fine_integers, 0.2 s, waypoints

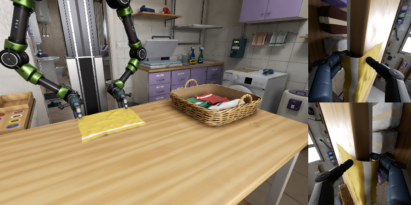R 336 -131 871, 85 3 -52, -52 0 -85, 39, tips 0 -24 143, 12 32 147, -12 32 147. L 336 125 871, 85 -4 -53, 53 0 85, 39, tips 0 23 143, 12 -32 147, -12 -33 147. Base. Camera 1187 -195 1263, -79 49 -36, 53 85 0
33630,-13088,87134,-16084,15813,-8627,3883,0,-2356,14304,1151,3228,14682,-1152,3245,14696,33647,12518,87143,16129,15808,8575,3856,0,2322,14298,1152,-3234,14690,-1152,-3255,14704,0,0,0

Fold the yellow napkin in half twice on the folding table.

32332,-13158,87683,-16098,15844,-8608,4636,0,-3235,14526,1151,3063,14591,-1151,3087,14607,32349,12553,87748,16145,15837,8554,4699,0,3387,14561,1151,-3096,14594,-1152,-3112,14621,-6,2,0
